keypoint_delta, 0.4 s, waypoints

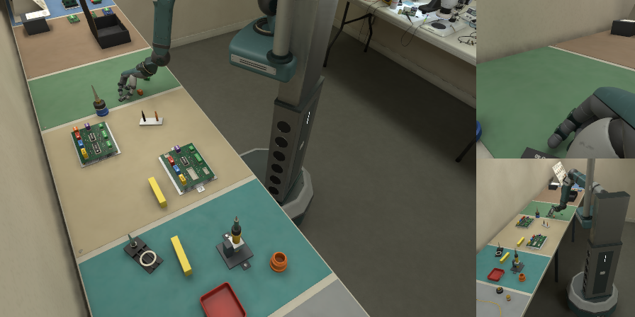R -478 831 1099, -37 78 -50, -81 0 59, 15, tips 15 26 124, 16 67 125, 6 44 74. Base. Camera 849, 1 75 66, 100 -1 0

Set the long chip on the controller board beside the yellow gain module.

R500504501497500503504500498t500503500i499498500m500500499 B500500500
